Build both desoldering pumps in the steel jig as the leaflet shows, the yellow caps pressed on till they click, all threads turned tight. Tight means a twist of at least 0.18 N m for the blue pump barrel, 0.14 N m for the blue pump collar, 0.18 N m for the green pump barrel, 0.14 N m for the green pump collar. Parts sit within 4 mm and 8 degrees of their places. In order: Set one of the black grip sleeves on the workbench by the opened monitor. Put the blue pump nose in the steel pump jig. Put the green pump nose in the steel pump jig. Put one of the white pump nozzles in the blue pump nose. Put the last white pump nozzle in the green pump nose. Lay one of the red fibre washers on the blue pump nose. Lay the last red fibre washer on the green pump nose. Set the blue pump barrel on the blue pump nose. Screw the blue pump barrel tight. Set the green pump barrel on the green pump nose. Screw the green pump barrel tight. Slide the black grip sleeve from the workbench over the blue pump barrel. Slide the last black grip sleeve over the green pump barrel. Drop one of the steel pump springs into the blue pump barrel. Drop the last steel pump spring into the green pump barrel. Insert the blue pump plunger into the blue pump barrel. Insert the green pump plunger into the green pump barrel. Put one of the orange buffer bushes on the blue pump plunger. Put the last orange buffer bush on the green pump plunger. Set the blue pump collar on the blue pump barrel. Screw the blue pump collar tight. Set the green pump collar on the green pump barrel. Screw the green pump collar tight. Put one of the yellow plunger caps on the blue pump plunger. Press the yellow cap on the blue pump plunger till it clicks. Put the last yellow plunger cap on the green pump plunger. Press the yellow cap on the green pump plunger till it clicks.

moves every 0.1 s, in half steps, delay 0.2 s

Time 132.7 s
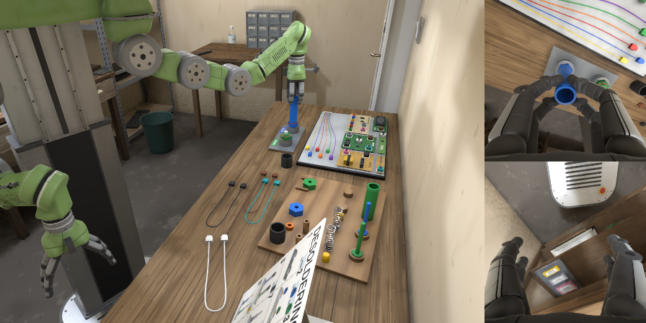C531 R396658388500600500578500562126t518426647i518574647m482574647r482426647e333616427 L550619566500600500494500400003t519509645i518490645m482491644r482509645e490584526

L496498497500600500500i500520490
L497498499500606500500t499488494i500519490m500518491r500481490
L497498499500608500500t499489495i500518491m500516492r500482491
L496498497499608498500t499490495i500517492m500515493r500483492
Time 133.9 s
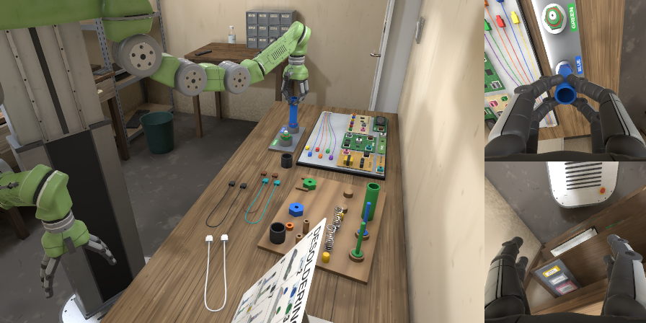C531 R396658389500600500578500562126t518426647i518574647m482574647r482426647e333616427 L550620566500600499430500571003t519509645i518490645m482491645r482510645e489581525

L497498499500608500500
L497498499500608500500
L497498499500608500500
L497498499500606500500
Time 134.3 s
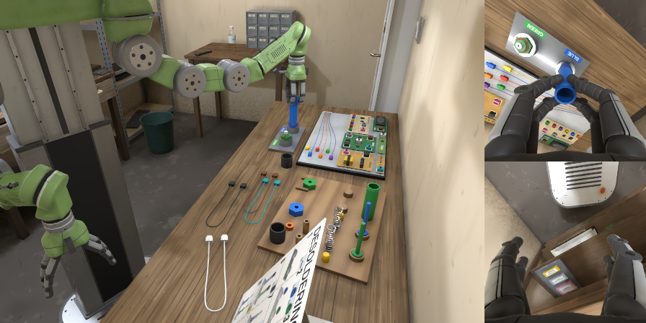C531 R396658388500600500578500562126t518426647i518574647m482574647r482426647e333616427 L550620566499600500512500599003t519509645i518490645m482491645r482510645e489579525

L496498497500608500500i500514494m500512495r500486494
L496498497500608500500
L497498499500608500500
L497498499500606500500
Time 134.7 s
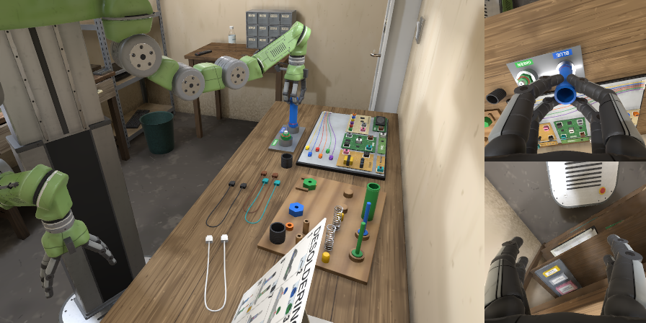C531 R396658388500600500578500562126t518426647i518574647m482574647r482426647e333616427 L550620566499600500574501568003t519509645i518490645m482491645r482510645e488577524

L497498499500606500500
L499498498499608498500
L497498499499608498500
L497498499500608500500
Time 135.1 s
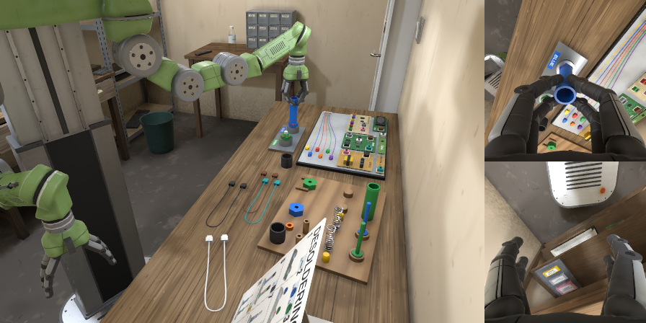C531 R396658388500600500578500562126t518426647i518574647m482574647r482426647e333616427 L550620566500600500599500484003t519509645i518490645m482491645r482510645e487573524

L497498499502604499500
L497498499500594500500
L497498499500578500500
L497498499500544500500
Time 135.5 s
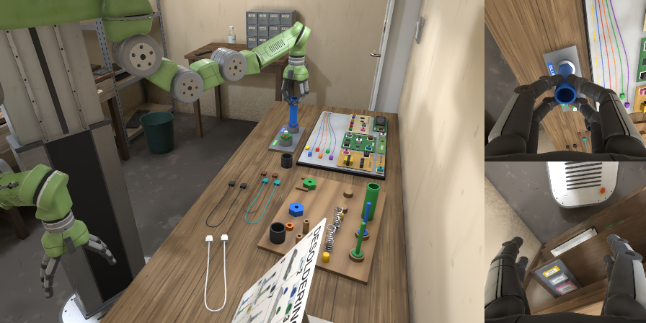C531 R396658388500600500578500562126t518426647i518574647m482574647r482426647e333616427 L550620566500600500568501427003t519509645i518490645m482491645r482510645e486569523

L497498499500516500500
hold
hold
Lt499493497i500513494m500511495r500487494
